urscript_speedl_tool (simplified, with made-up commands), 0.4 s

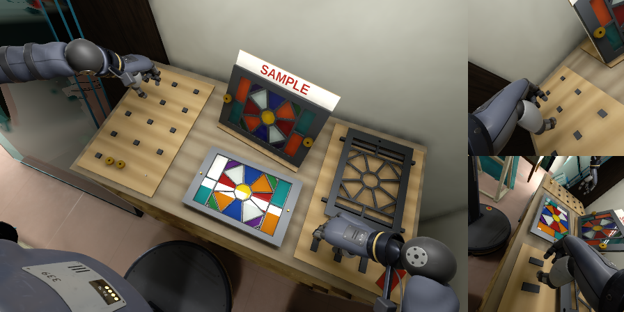R 210 647 63, 0 100 -2, -81 1 58, 17, tips 15 25 124, 15 69 125, 7 44 74, -10 40 66, -21 39 60. L -267 595 505, 0 100 0, -57 0 -82, 25, tips 15 -19 124, 15 -75 126, 6 -43 74, -10 -40 66, -21 -39 59. Base. Camera 708, -2 91 42, 100 3 0

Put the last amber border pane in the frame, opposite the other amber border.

right: speedl(in_tool([-0.047, -0.266, 0.003, -0.01, -0.02, 0.38]), a=5)
right: rq_move(211)
right: set_thumb([0.000, 0.000, 0.000])
right: set_index([0.000, 0.000, 0.000])
right: set_middle([0.000, 0.000, 0.000])
right: set_ring([0.000, 0.000, 0.000])
right: set_little([0.000, 0.000, 0.000])
left: speedl(in_tool([0.000, 0.000, 0.000, 0.00, 0.00, 0.00]), a=5)
left: rq_move(189)
left: set_thumb([0.000, 0.000, 0.000])
left: set_index([0.000, 0.000, 0.000])
left: set_middle([0.000, 0.000, 0.000])
left: set_ring([0.000, 0.000, 0.000])
left: set_little([0.000, 0.000, 0.000])
set_base([0.000, 0.000, 0.000])
